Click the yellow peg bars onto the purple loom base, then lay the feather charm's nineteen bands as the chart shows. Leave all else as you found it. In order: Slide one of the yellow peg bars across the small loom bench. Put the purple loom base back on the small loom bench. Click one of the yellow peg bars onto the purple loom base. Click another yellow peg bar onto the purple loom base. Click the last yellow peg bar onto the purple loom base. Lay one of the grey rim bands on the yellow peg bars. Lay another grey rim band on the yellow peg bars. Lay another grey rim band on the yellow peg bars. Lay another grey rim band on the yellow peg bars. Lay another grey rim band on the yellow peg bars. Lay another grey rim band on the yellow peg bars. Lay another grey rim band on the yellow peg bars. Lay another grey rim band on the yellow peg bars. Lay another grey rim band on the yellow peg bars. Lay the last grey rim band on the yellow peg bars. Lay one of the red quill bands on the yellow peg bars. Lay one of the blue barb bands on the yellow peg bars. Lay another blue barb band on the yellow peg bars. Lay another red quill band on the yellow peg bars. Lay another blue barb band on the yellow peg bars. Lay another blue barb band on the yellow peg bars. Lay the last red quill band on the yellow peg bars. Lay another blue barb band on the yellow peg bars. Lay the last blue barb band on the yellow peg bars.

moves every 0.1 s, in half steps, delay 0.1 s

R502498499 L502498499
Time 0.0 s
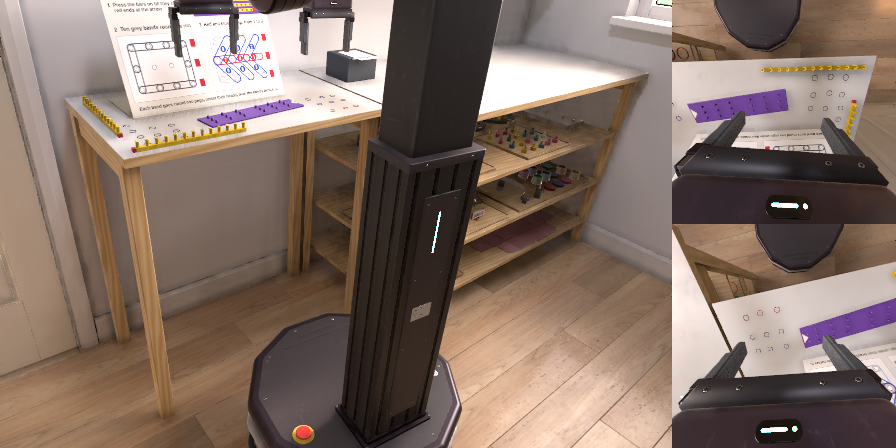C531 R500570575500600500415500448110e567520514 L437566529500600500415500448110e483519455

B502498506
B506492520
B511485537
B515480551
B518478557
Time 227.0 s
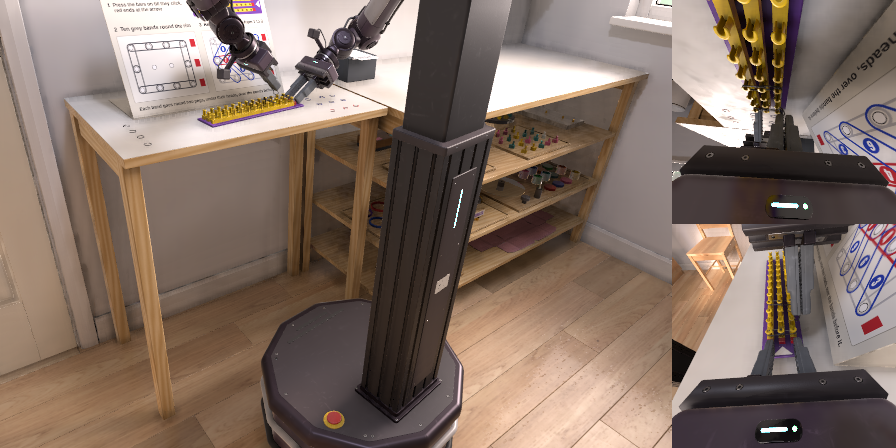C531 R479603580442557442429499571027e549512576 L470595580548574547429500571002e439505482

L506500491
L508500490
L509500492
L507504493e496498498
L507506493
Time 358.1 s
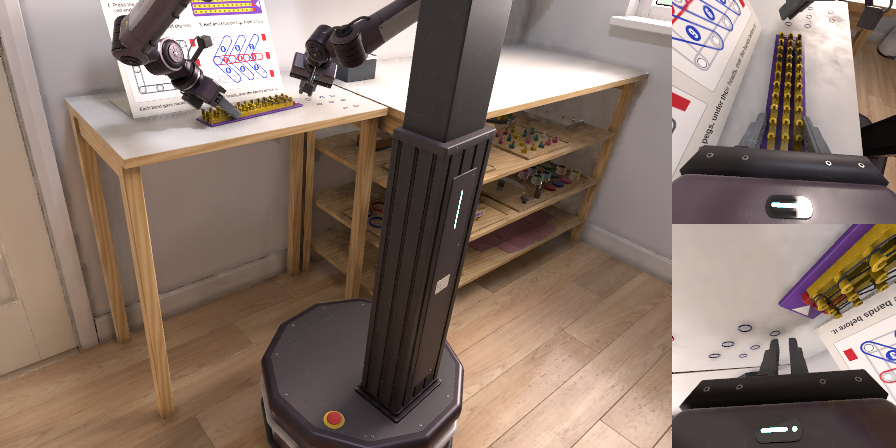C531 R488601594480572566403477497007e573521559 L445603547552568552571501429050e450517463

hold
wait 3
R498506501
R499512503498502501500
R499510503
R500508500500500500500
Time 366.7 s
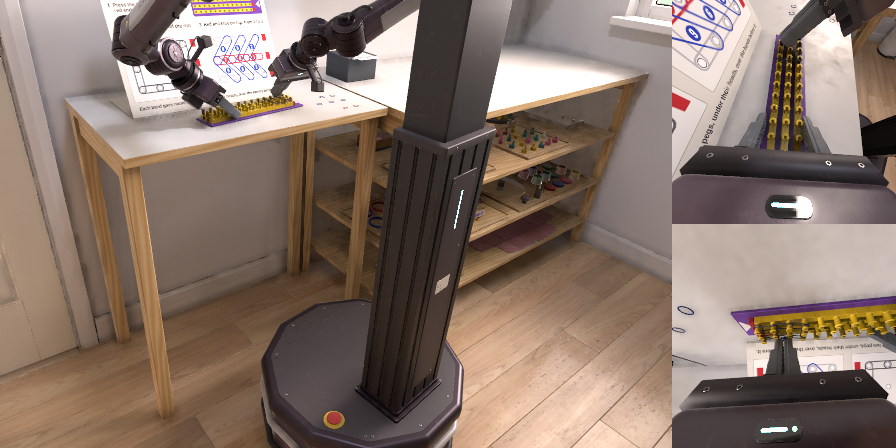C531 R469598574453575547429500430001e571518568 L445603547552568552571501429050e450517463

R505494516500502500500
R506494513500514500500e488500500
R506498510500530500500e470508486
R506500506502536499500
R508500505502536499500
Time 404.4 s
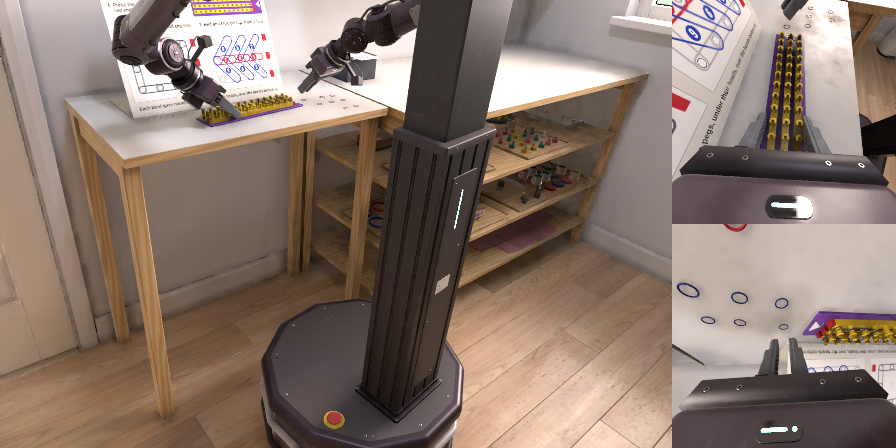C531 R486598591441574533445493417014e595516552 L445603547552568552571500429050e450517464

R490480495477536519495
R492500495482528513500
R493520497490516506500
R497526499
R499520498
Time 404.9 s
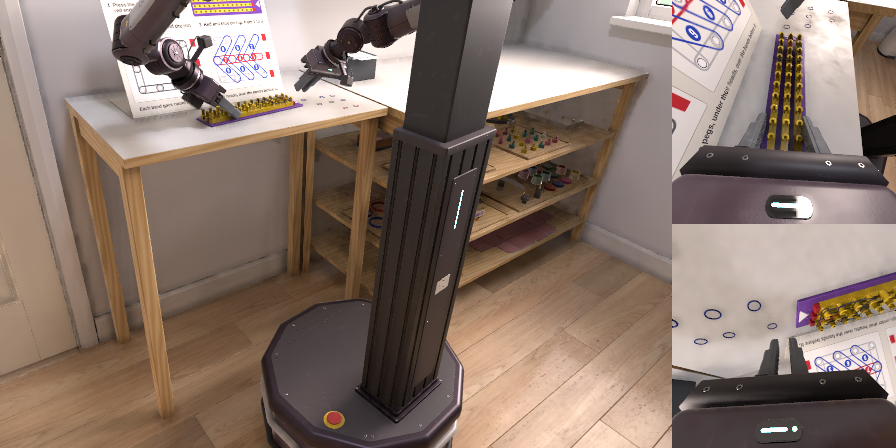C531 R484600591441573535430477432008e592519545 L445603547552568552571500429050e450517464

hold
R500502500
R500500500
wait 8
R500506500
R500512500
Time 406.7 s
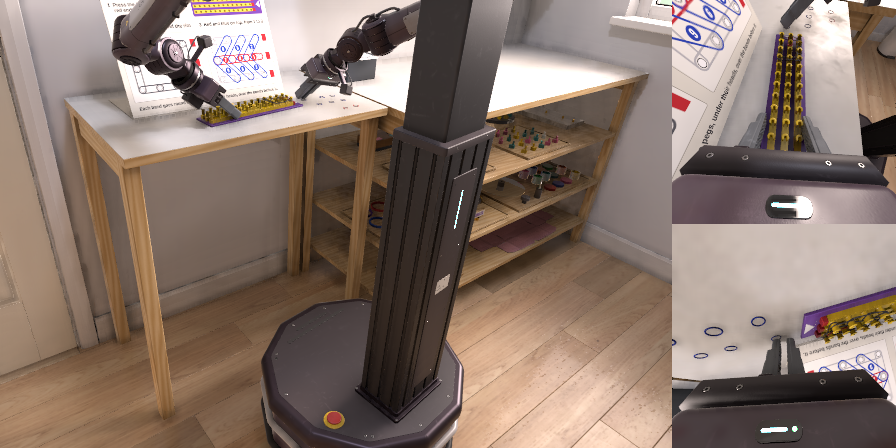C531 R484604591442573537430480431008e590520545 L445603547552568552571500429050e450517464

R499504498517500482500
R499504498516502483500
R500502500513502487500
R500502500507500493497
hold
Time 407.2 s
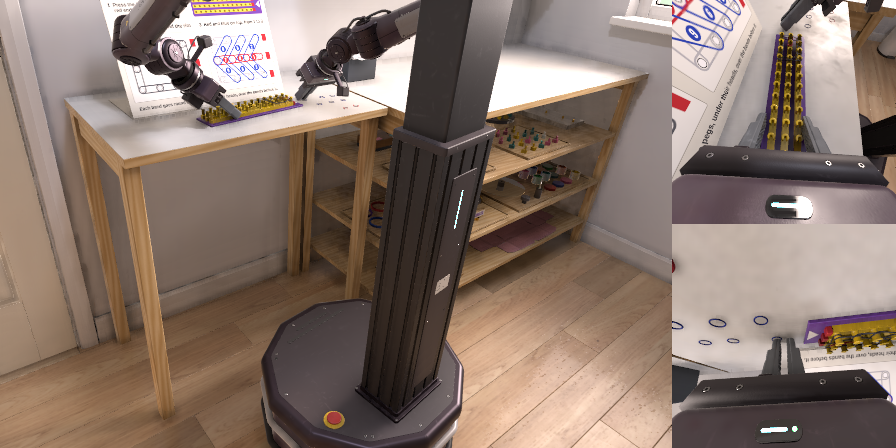C531 R484604591453574548429500430008e586521544 L445603547552568552571500429050e450517464

hold
hold
hold
hold
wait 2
R500490500
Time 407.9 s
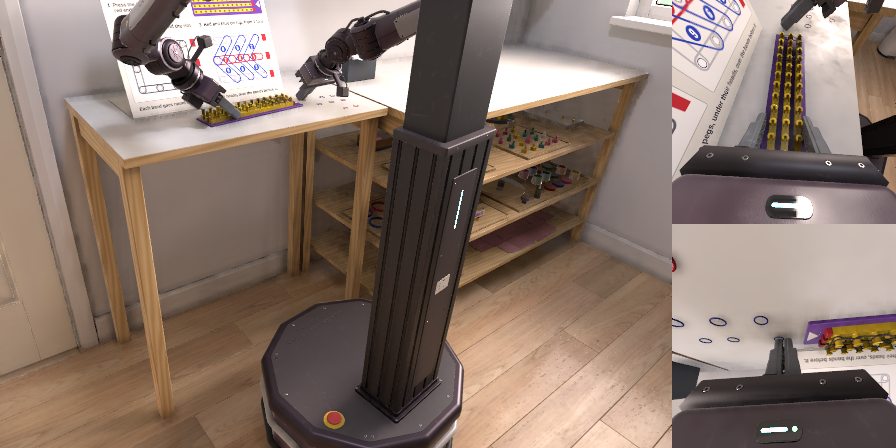C531 R484604591453574548429500430001e586521544 L445603547552568552571500429050e450517464

R499476498
R491458489
R482446478e508498502
R469446461
R457456446
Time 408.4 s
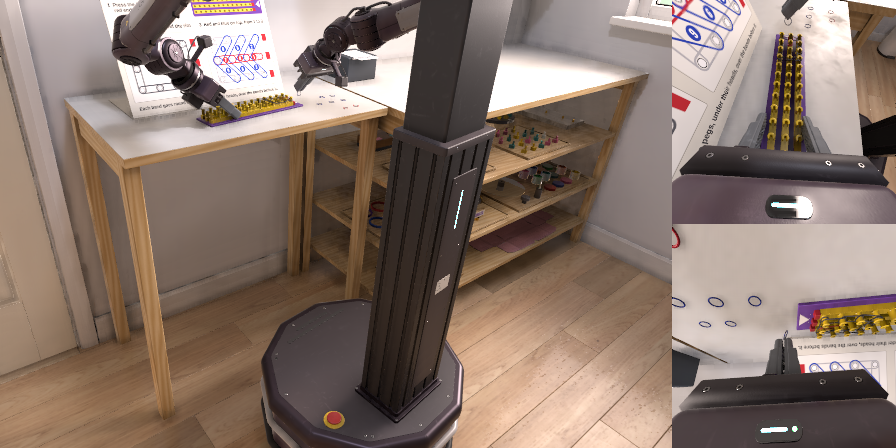C531 R482594588453574548429500430001e588521543 L445603547552568552571500429050e450517464

R460476447
R470494460
R481502477
R490504487
hold
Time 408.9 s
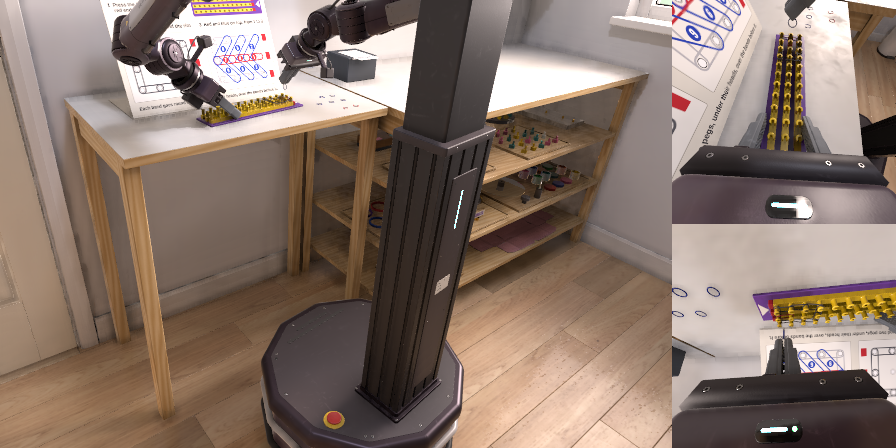C531 R473590577453574548429500430001e582523540 L445603547552568552571500429050e450517464

hold
R500500500
hold
hold
hold
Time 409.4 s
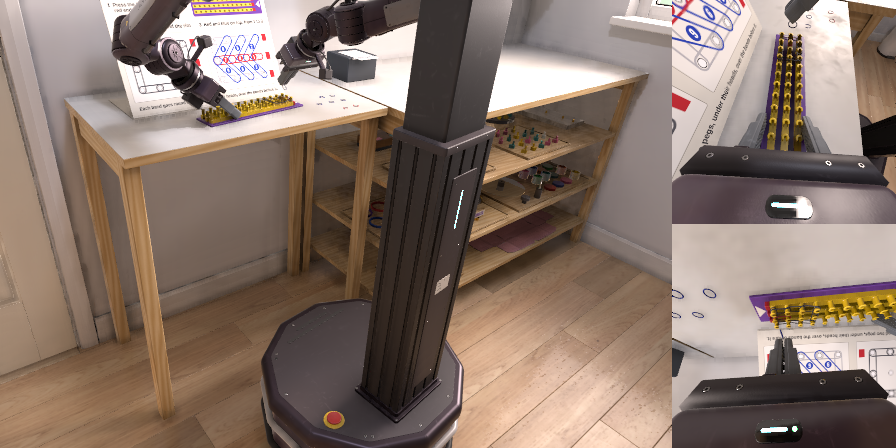C531 R473591576453574548429500430001e582523540 L445603547552568552571500429050e450517464

hold
hold
hold
hold
hold
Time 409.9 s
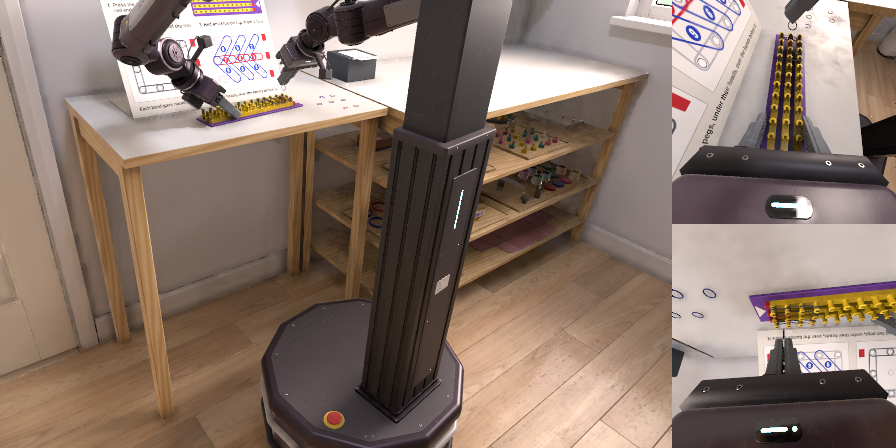C531 R473591576453574548429500430001e582523540 L445603547552568552571500429050e450517464

hold
hold
hold
hold
hold
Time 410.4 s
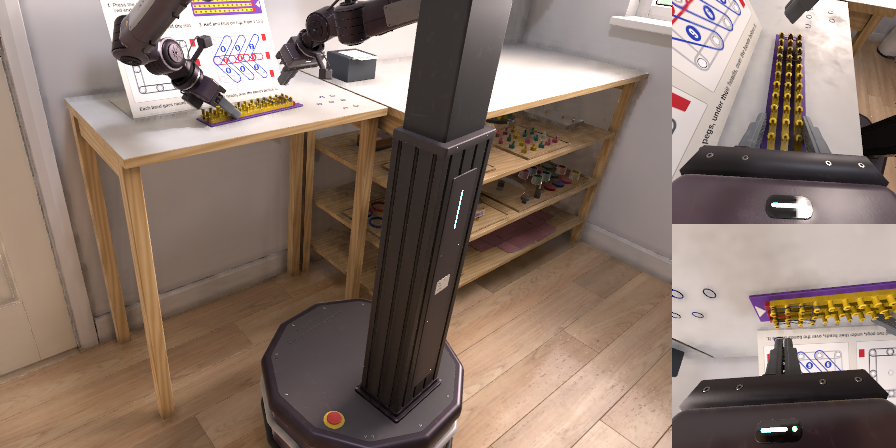C531 R473591576453574548429500430001e582523540 L445603547552568552571500429050e450517464

R514506519
R531512539
R548520559
R556526571
R544534555
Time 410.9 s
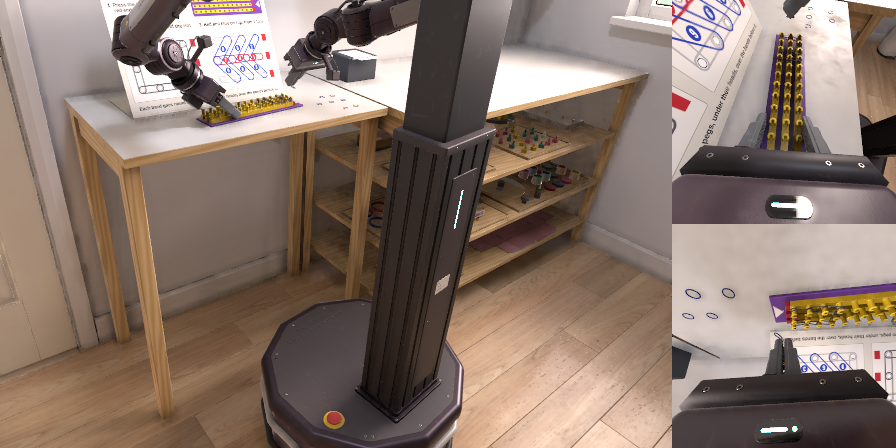C531 R481594586453574548429500430001e589521544 L445603547552568552571500429050e450517464

R523536530
R507532507
R495524496
R492518491
R493512493500500500508
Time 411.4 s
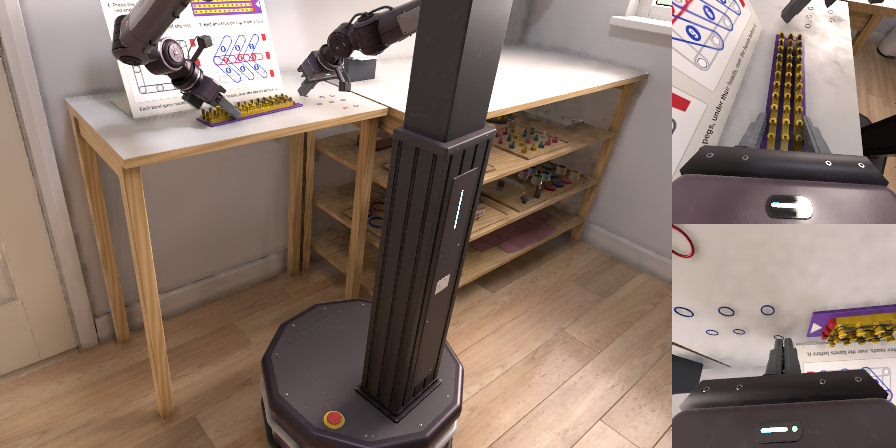C531 R485602592453574548429500430001e587521544 L445603547552568552571500429050e450517464

hold
hold
hold
hold
hold
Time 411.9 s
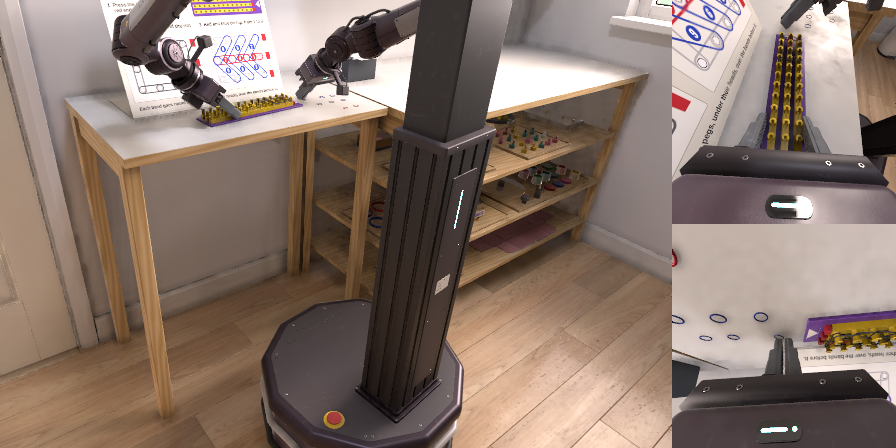C531 R484603591453574548429500430009e586521544 L445603547552568552571500429050e450517464

hold
R500492500
R500486500
R500484500
R500484500e508496509
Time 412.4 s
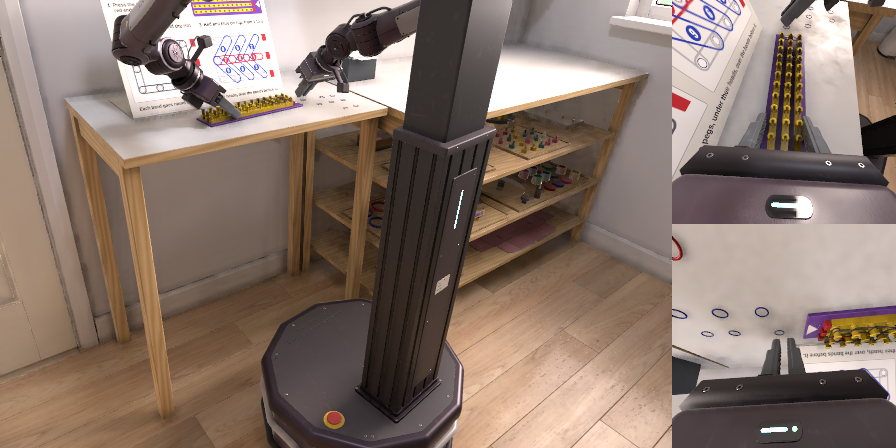C531 R484601591453574548429500430009e588521544 L445603547552568552571500429050e450517464

R500490500
hold
R499500498
hold
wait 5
R499502498496500505500
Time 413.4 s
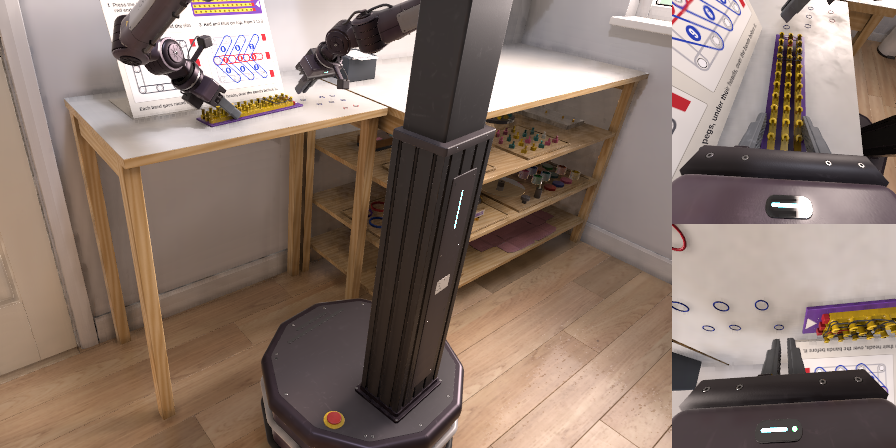C531 R484600591453574548429500430009e588521545 L445603547552568552571500429050e450517464

R499502498489500509500
R499504498483500515500
R496506498480500522500
R496506498483500518500
R499502498488500512500
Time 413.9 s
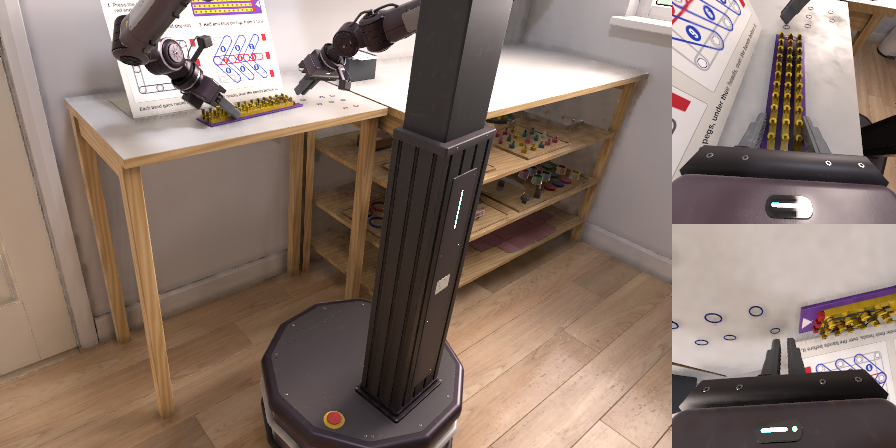C531 R484601591443573537430480432009e591520545 L445603547552568552571500429050e450517464

R499500498493500507500
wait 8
R500500500500500500505
hold
hold
hold
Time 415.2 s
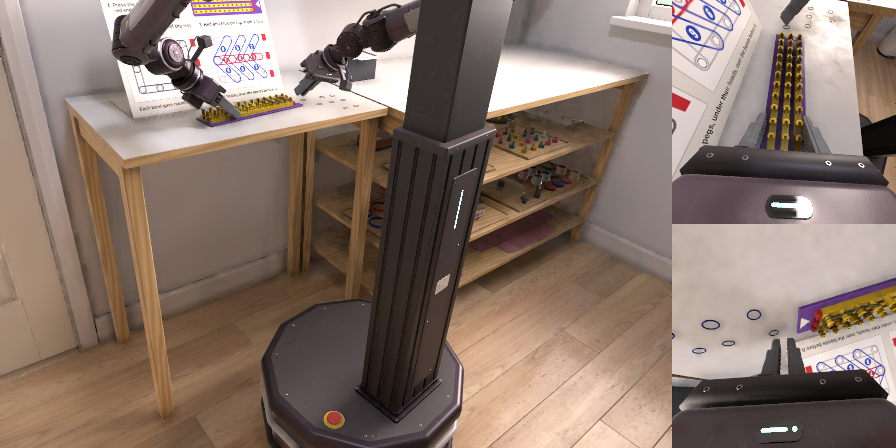C531 R484601590440572535431476432009e592519545 L445603547552568552571500429050e450517464

hold
hold
R500500500500500500495
hold
hold
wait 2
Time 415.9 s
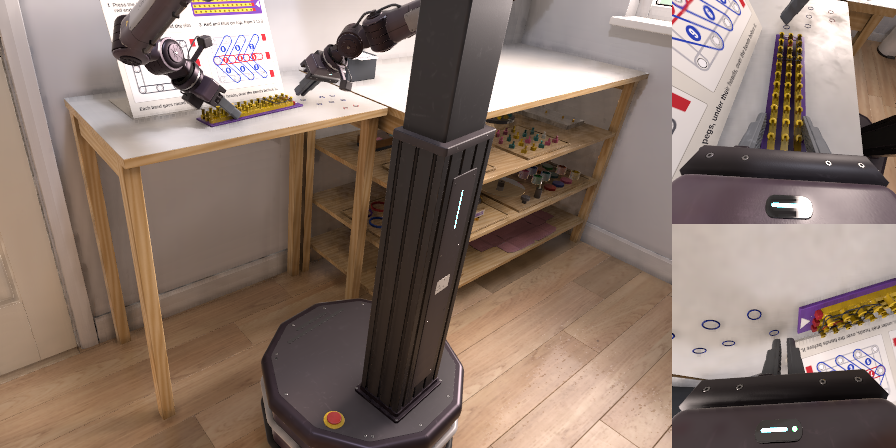C531 R484601591440572535431476432008e592519545 L445603547552568552571500429050e450517464

hold
R499506498502500499500
R499510498
R500510500
R501510502502500499500
R501506502506500494500
R503502501512500488500
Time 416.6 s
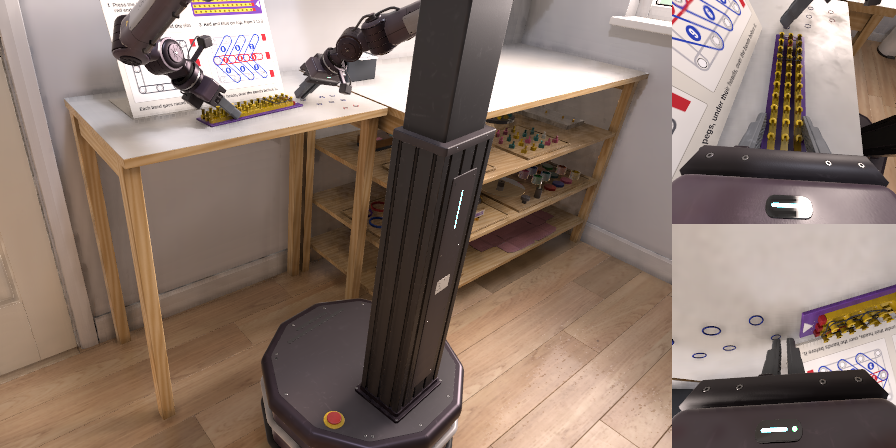C531 R484604591441572536430478432008e590520545 L445603547552568552571500429050e450517464

R502502499516500483500
R500504500517500482500
R499504498517500485500
R499502498513500487500
hold
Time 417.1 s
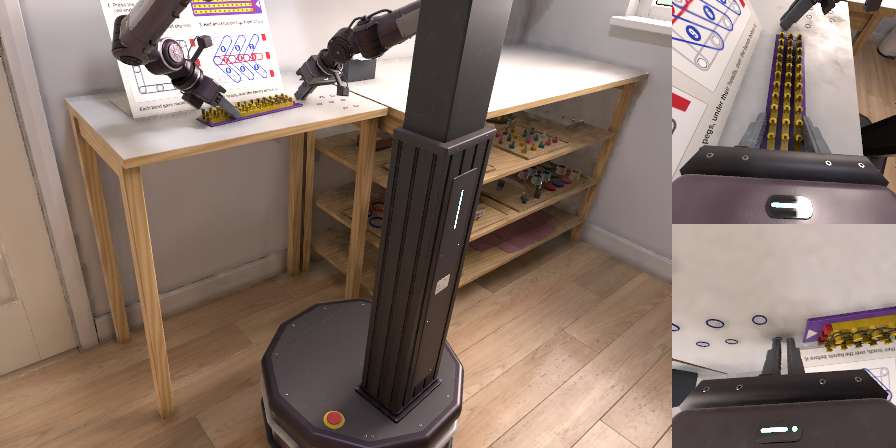C531 R484604591452574547429498430008e586522544 L445603547552568552571500429050e450517464

R500502500
hold
R500502500500500500497
hold
hold
hold
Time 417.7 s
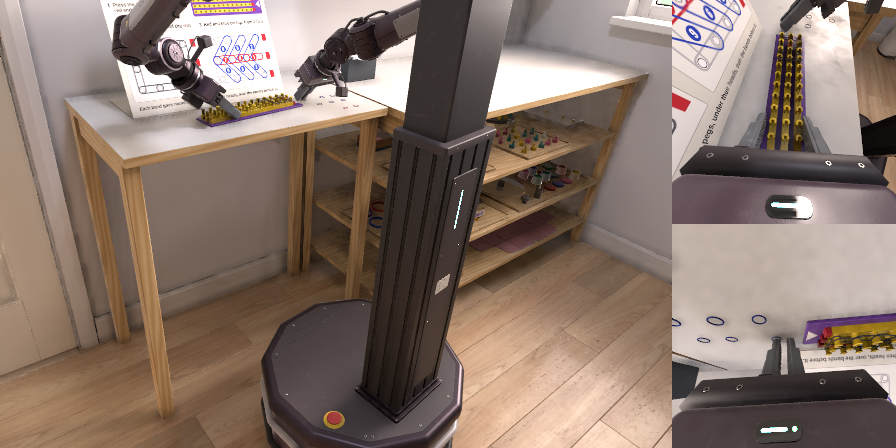C531 R484604591453574548429500430001e585522544 L445603547552568552571500429050e450517464

hold
hold
R501490502
R501476502
R500468500
R502472499
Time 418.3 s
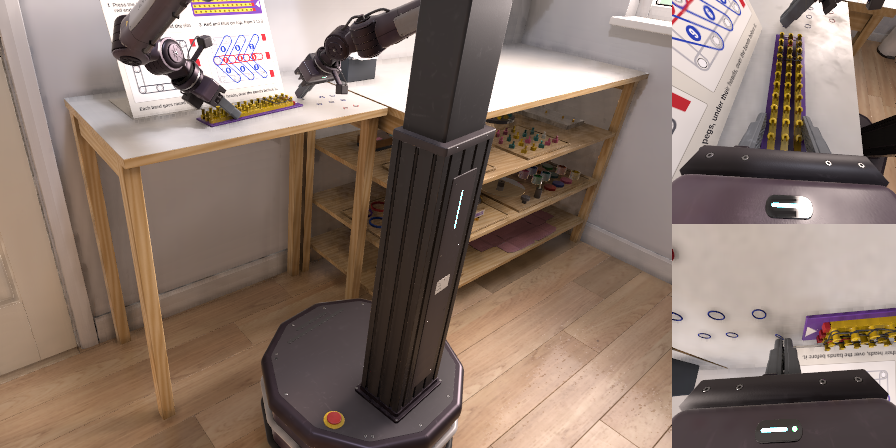C531 R484601591453574548429500430001e587521544 L445603547552568552571500429050e450517464

R500484500
hold
hold
hold
hold
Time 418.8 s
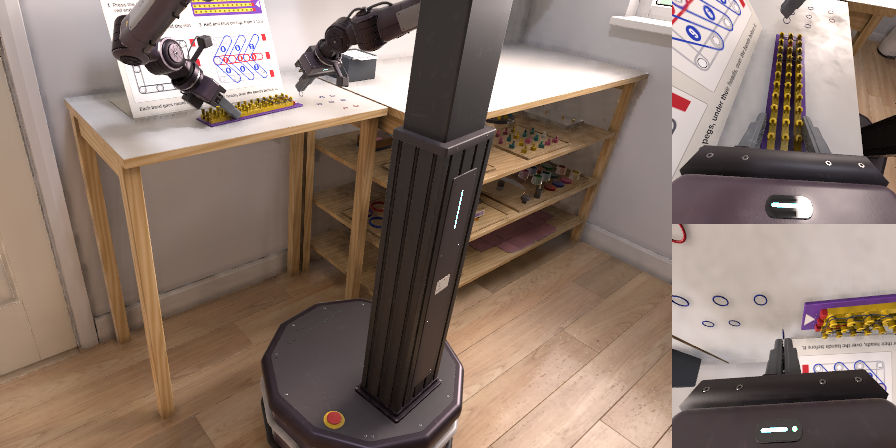C531 R484598591453574548429500430001e588521544 L445603547552568552571500429050e450517464

hold
hold
hold
hold
hold
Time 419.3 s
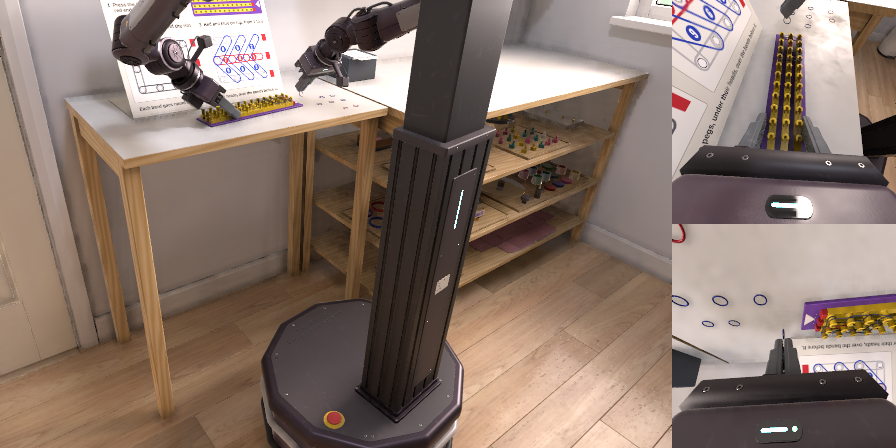C531 R484598591453574548429500430001e588521544 L445603547552568552571500429050e450517464

hold
hold
hold
R489478483
R477460467
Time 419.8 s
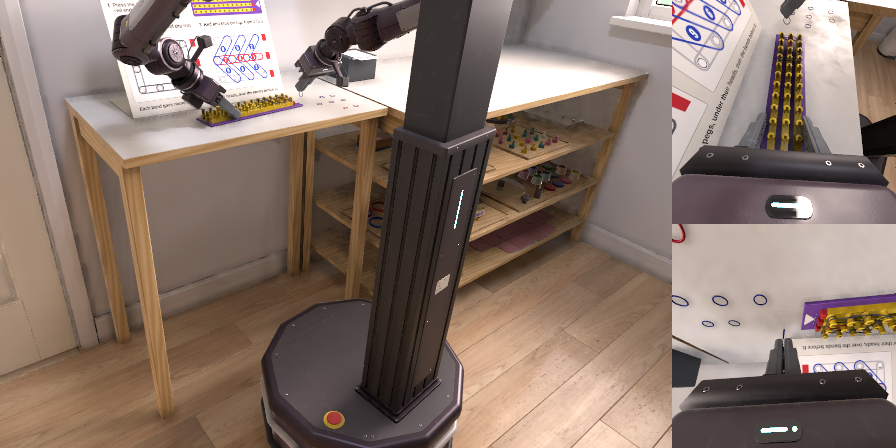C531 R484598591453574548429500430001e588521544 L445603547552568552571500429050e450517464

R466462453
R459472445
R464486454
R476498468e478506495
R486504481
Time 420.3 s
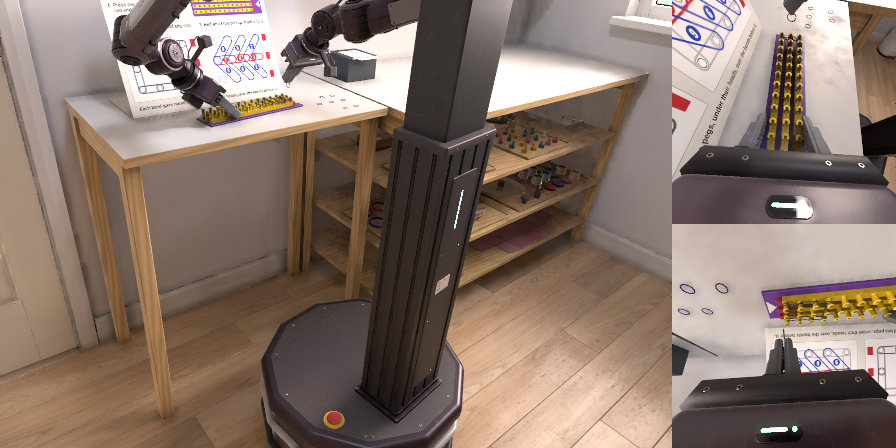C531 R475590579453574548429500430001e583523540 L445603547552568552571500429050e450517464

R494504490
hold
hold
R500500500
hold
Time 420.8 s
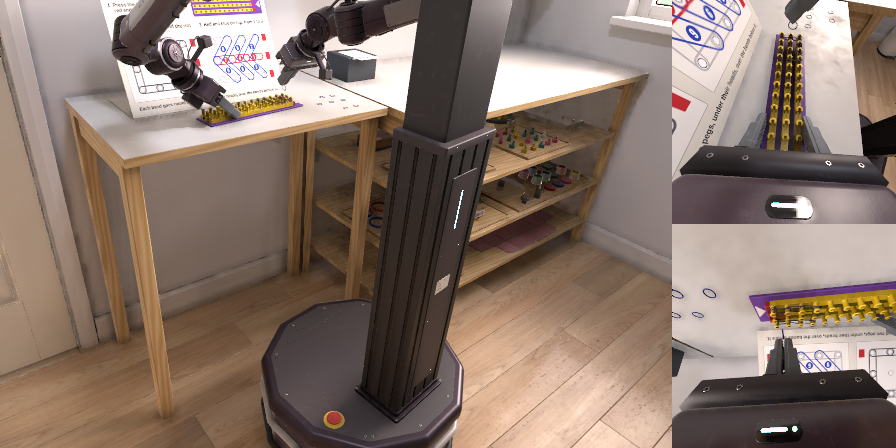C531 R473591576453574548429500430001e582523540 L445603547552568552571500429050e450517464

hold
hold
hold
hold
hold
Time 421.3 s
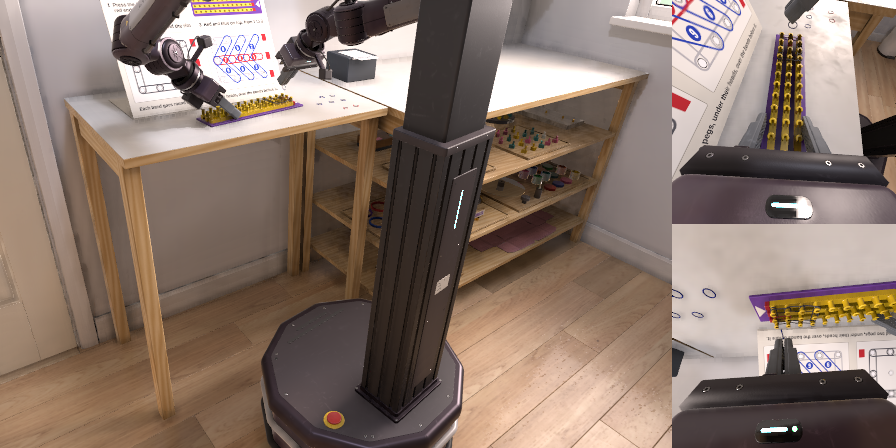C531 R473591576453574548429500430001e581523540 L445603547552568552571500429050e450517464

hold
hold
hold
hold
hold
hold
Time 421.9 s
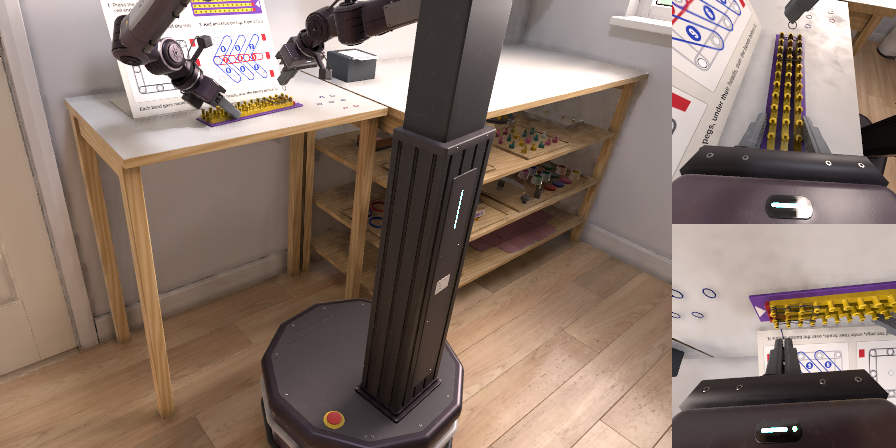C531 R473591576453574548429500430001e581523540 L445603547552568552571500429050e450517464

hold
hold
hold
hold
hold
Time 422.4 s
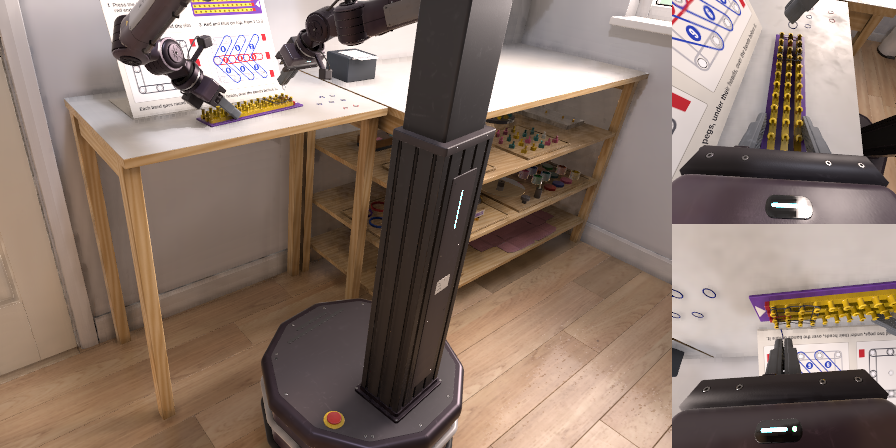C531 R473591576453574548429500430001e582523540 L445603547552568552571500429050e450517464

hold
hold
hold
hold
hold
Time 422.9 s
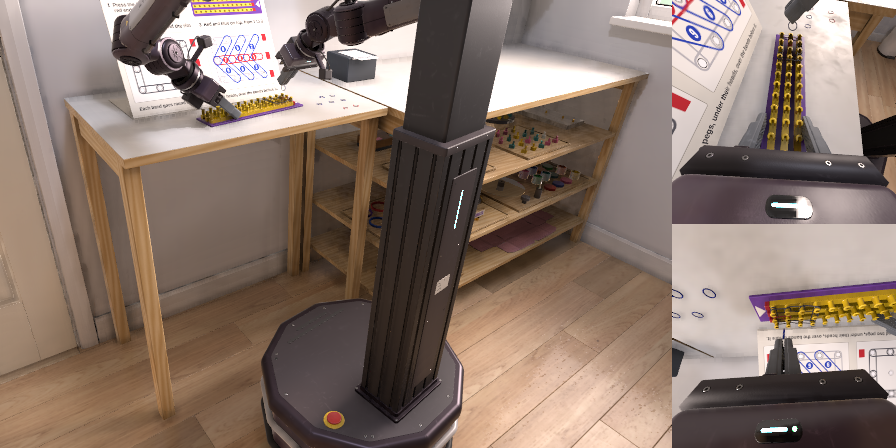C531 R473591576453574548429500430001e581523540 L445603547552568552571500429050e450517464

R498510501
R498520501
R498516501
R500508500
hold
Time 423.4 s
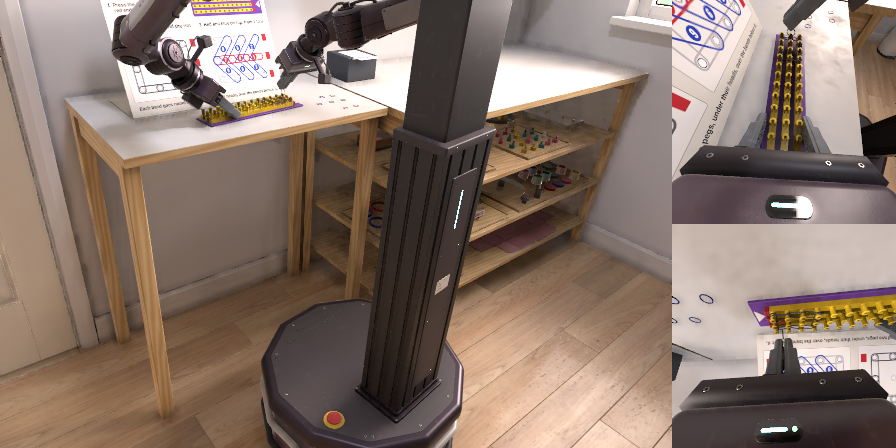C531 R473594577453574548429500430001e580523539 L445603547552568552571500429050e450517464

R501502502
R501504502
R500504500
R499504498
R498504497
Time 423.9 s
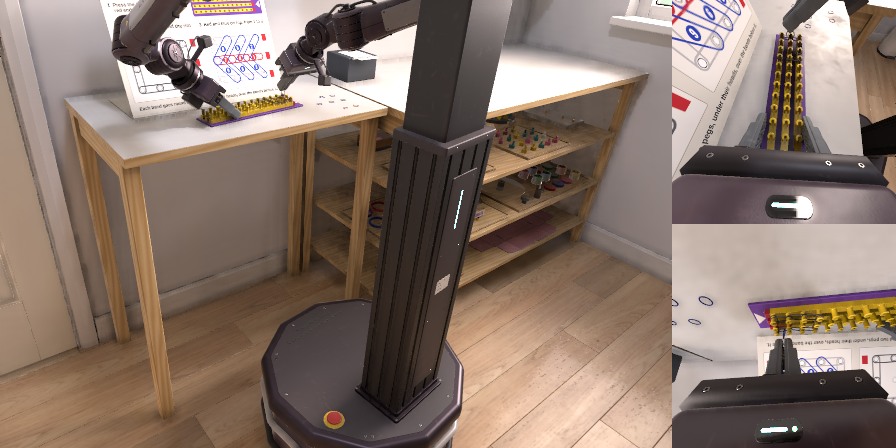C531 R473594577453574548429500430001e580523539 L445603547552568552571500429050e450517464

R496502493
R492502491
R489502490
R490504492
R493508493
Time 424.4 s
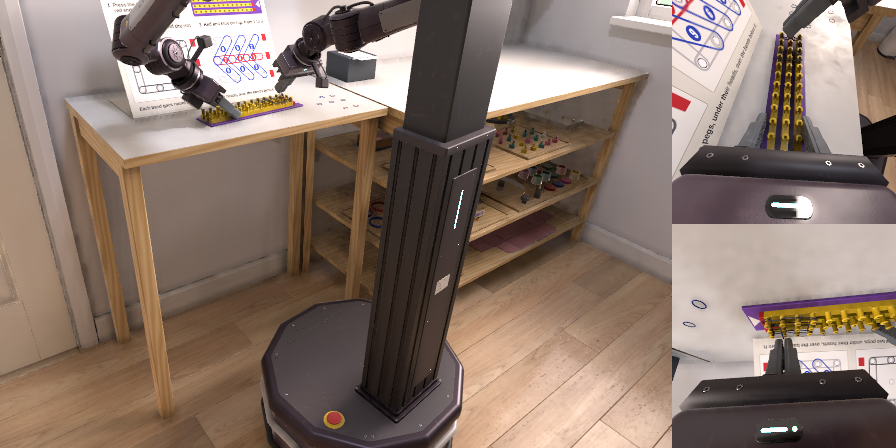C531 R471595575453574548429500430001e578524538 L445603547552568552571500429050e450517464

R497508495
R494506499
R494504501
R497502499
R504502495
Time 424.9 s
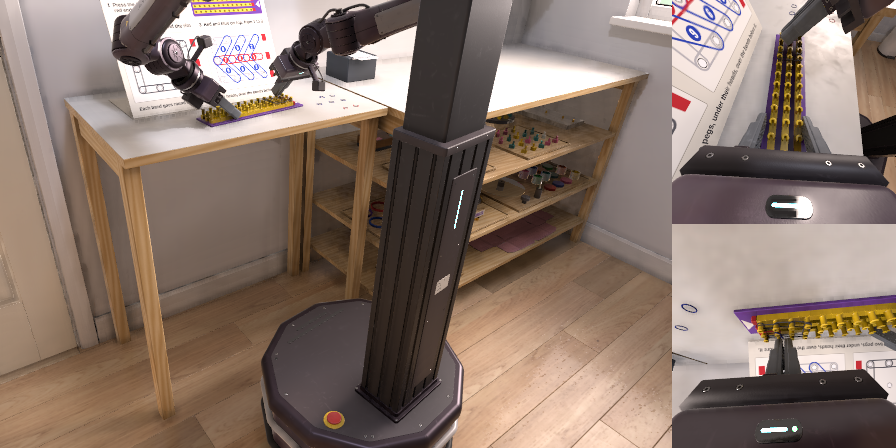C531 R469597574453574548429500430001e576524538 L445603547552568552571500429050e450517464

R506500491
hold
R494500501
R487500506
R490500504
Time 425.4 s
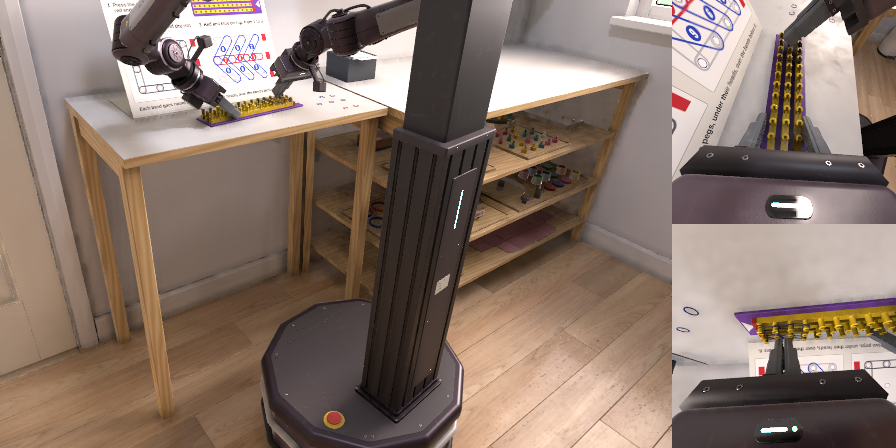C531 R469597574453574548429500430001e575524538 L445603547552568552571500429050e450517464

hold
R500500500
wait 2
Re501500532
R499500498500498500500e500496561
R499500503e497492568
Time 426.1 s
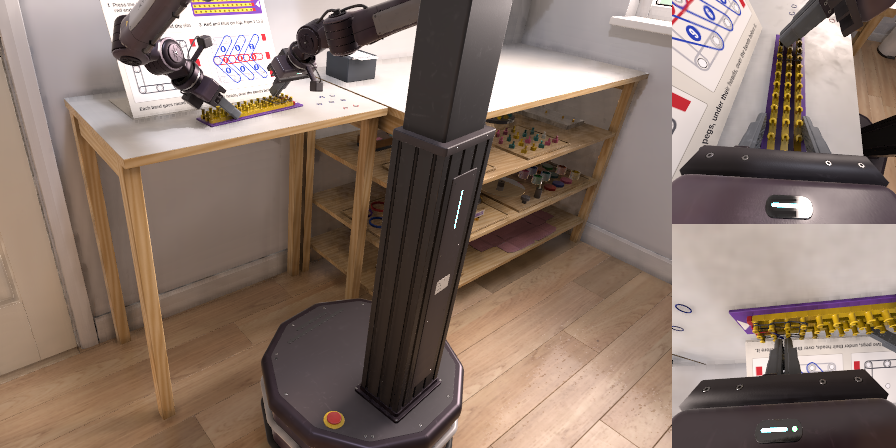C531 R468597574453574548429500430001e575524544 L445603547552568552571500429050e450517464

Re495490564
R500500500e491488562
Re487486560
Re487486551
R499504506
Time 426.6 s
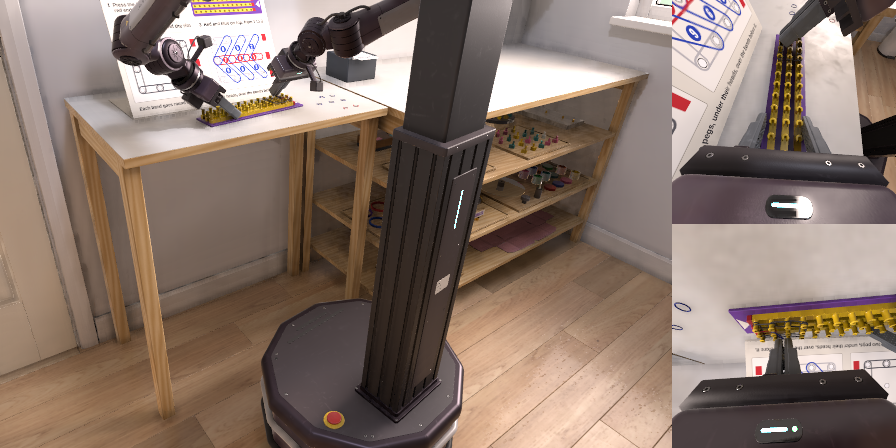C531 R468597574453574548429500429001e573521560 L445603547552568552571500429050e450517464

R497506511
R502500515
R505494516500504500500
R506496513500520500500
R505498509500532500500
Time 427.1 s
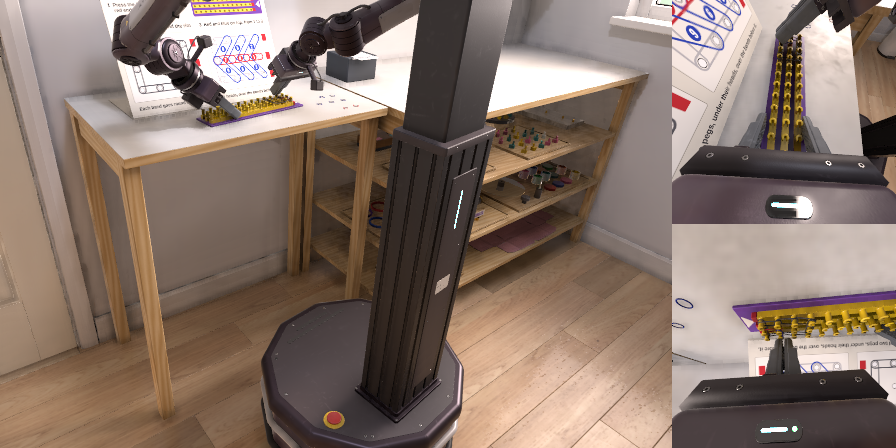C531 R469597577454574549427500432001e572521561 L445603547552568552571500429050e450517464

R506500506500536500500e460512478
R508500505500538500500e456510478
R508498505500538500500
R509498506502538499500
R510500505502536499500
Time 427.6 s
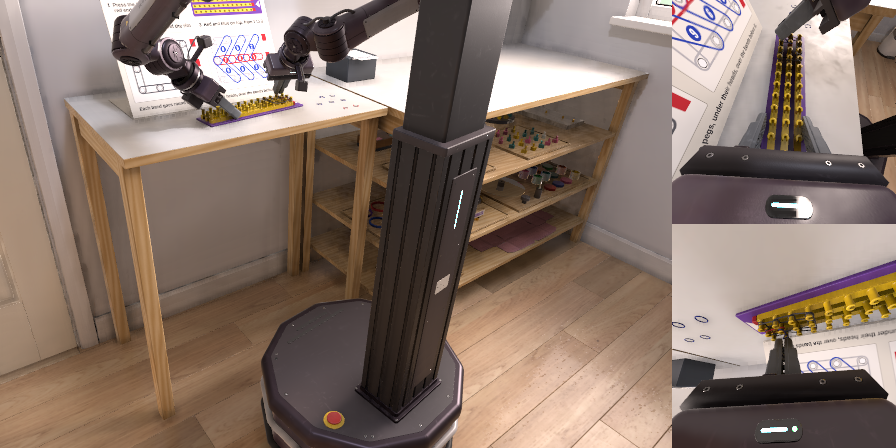C531 R471597578474574561408500461001e560523553 L445603547552568552571500429050e450517464

R511500503500536500500
R511500503500538500500e446498481
R510500501500538500500e441494485
R509500499502536499500
R509500499499532498500
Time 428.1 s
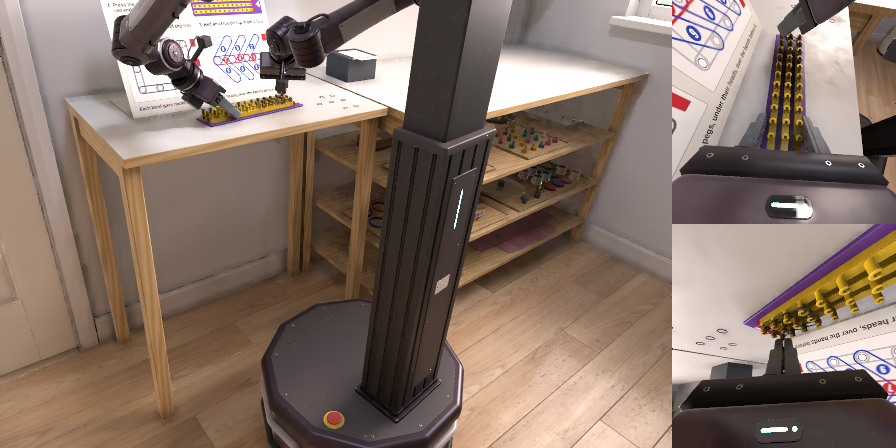C531 R473597579496574567400500495001e546523547 L445603547552568552571500429050e450517464

R506496506499518498500
R505496511
R503498517
R503500520
R503500520
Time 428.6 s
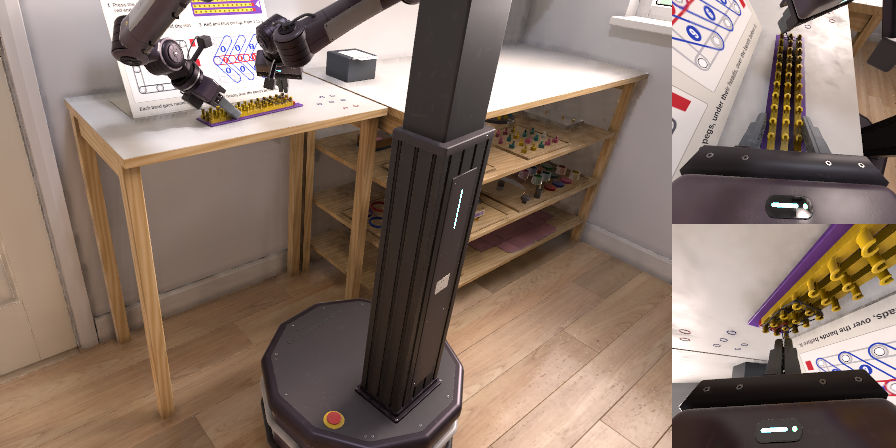C531 R474596581505575566400500506001e543522547 L445603547552568552571500429050e450517464

R505500520
R506500522
R504502518
R502504511
R499506503
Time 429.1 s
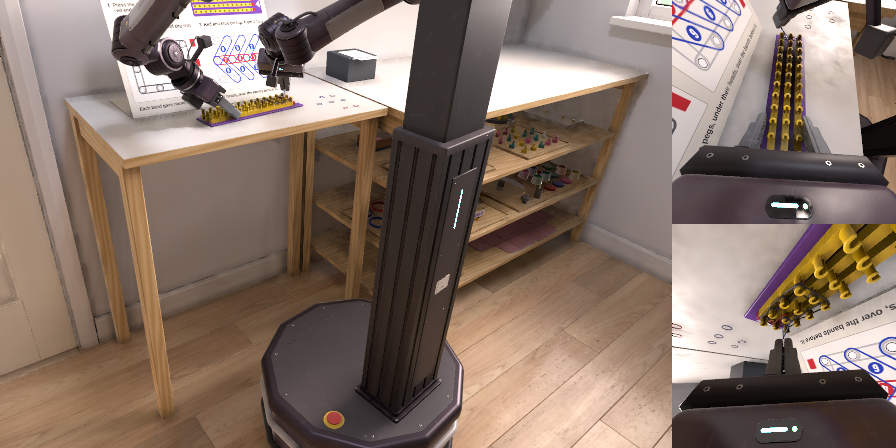C531 R475597585505575566400500506001e545522548 L445603547552568552571500429050e450517464

R496506498
R495504496
R493502500
R492502503
R493498504
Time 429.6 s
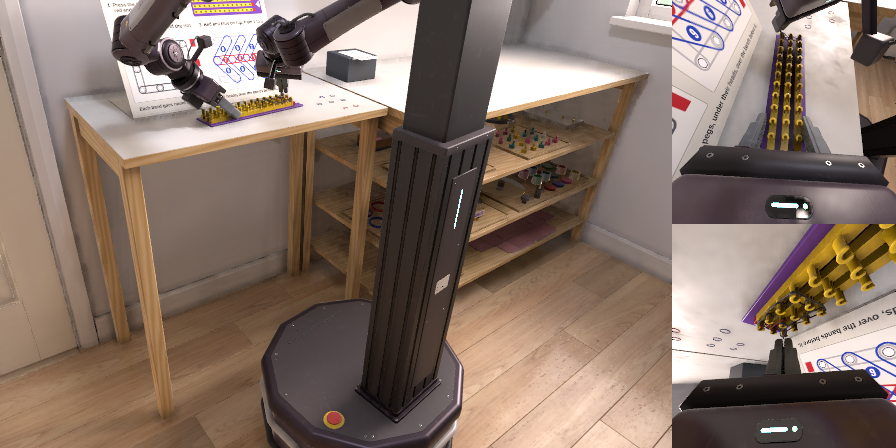C531 R474598584505575566400501506001e543522547 L445603547552568552571500429050e450517464

R490496504
R488496503
R486498504
R484500505
R485502507
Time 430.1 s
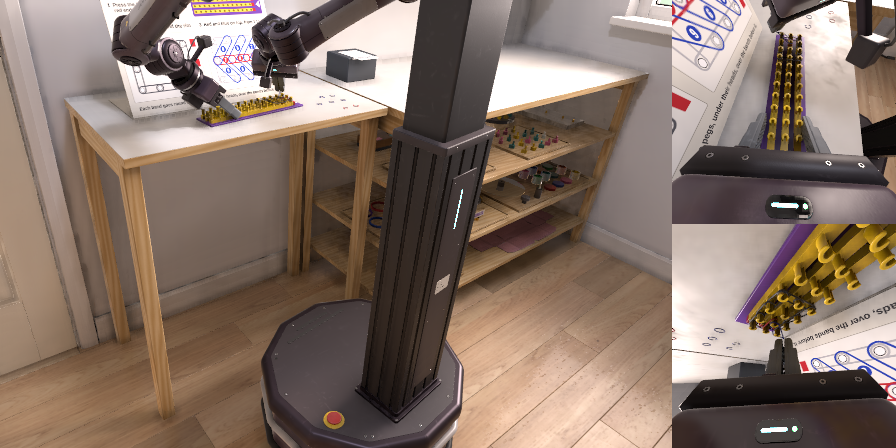C531 R471597584505575566400501507001e540521546 L445603547552568552571500429050e450517464

R491506508
R499508506
R508506505
R514502503
hold
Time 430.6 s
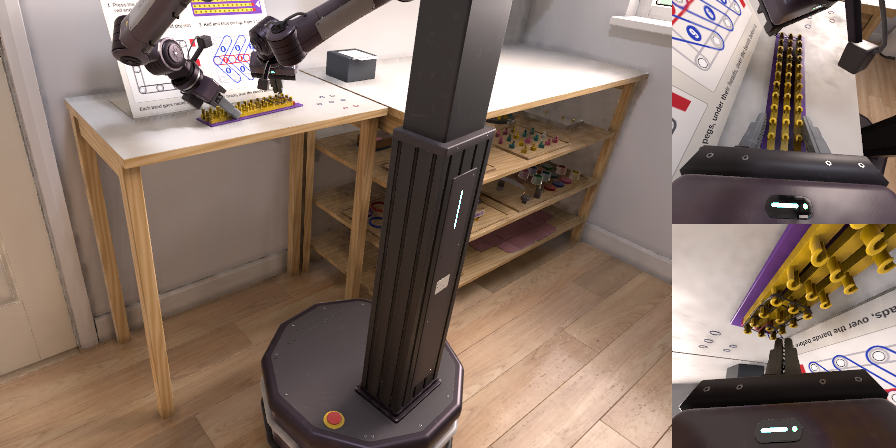C531 R471599585505575566400501507001e541521546 L445603547552568552571500429050e450517464

hold
hold
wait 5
R505500504
R512500504
R517500504
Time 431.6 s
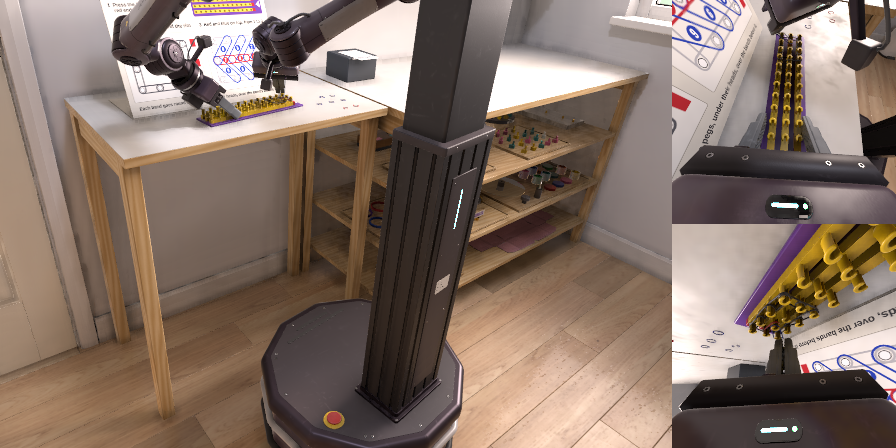C531 R472599585505575566400501506001e542522547 L445603547552568552571500429050e450517464

R515502502
R504502502
R496502505
R491500505
R490500504
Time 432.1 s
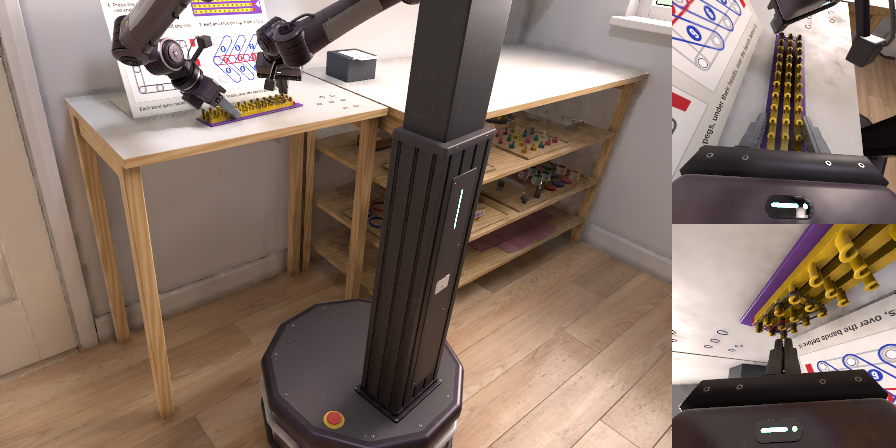C531 R473599585505575566400500506001e543522547 L445603547552568552571500429050e450517464

R492500503
hold
hold
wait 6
R500500504501500502507
hold
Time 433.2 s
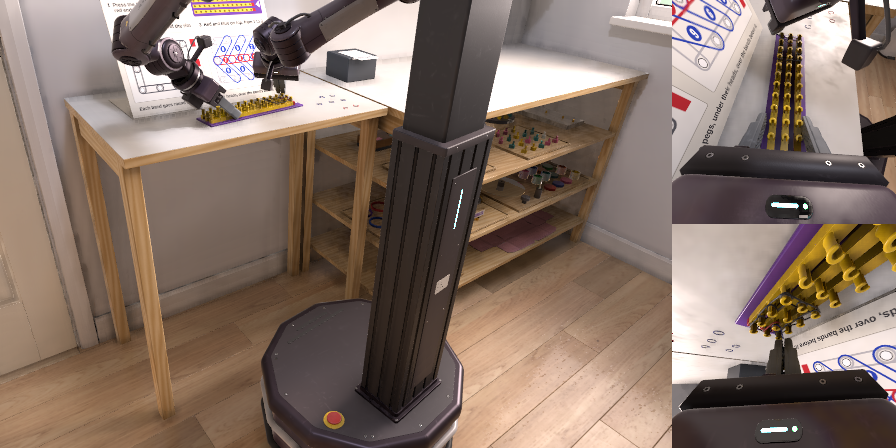C531 R472599585505575566400500507001e542522546 L445603547552568552571500429050e450517464

hold
hold
hold
hold
hold
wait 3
